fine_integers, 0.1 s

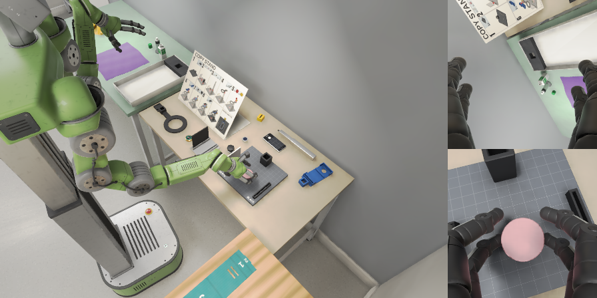R 604 -245 58, 64 -5 -76, -7 -100 1, 42, tips 18 -29 146, 18 29 146, -18 32 147, -18 -32 147. L 386 445 440, 61 10 -79, -76 38 -53, 126, tips 18 74 147, 18 -74 147, -18 -74 147, -18 74 147. Base. Camera 113 -837 1203, 32 53 -79, 86 -52 0
60415,-24485,5789,29147,-892,10688,4155,1835,-2903,14641,1842,2852,14631,-1842,3200,14673,-1842,-3155,14677,38649,44465,43961,-14384,20670,-3681,12610,1842,7399,14658,1842,-7406,14654,-1842,-7406,14654,-1842,7406,14655,0,0,0

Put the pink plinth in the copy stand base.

60454,-24541,5087,29139,-896,10708,4171,1836,-2924,14646,1842,2882,14637,-1842,849,14074,-1842,-771,13990,38653,44482,43955,-14382,20666,-3683,12610,1842,7402,14656,1842,-7410,14652,-1842,-7410,14652,-1842,7410,14652,0,0,0
